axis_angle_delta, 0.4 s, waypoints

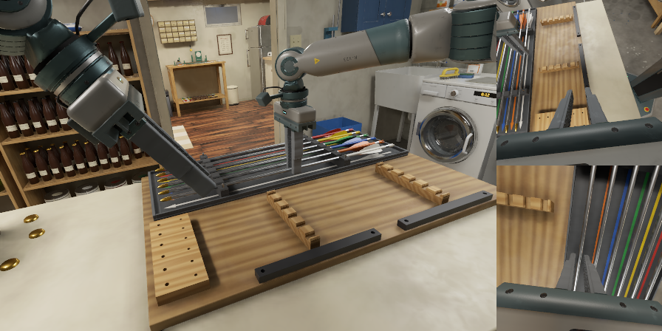R 711 -318 52, 0 0 -100, 98 -21 0, 18. L 525 12 204, -12 -56 -82, -98 21 0, 28. Base. Camera 202 128 373, 78 -47 -42, -54 -84 -7

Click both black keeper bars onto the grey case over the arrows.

right position: -0.2 -0.1 1.9; rotation: -1.00 0.07 -0.04 0.4; gripper: 2.3
left position: -1.5 -3.6 -3.2; rotation: 0.98 -0.21 -0.01 2.0; gripper: 2.7
base: 0.0 0.0 0.0
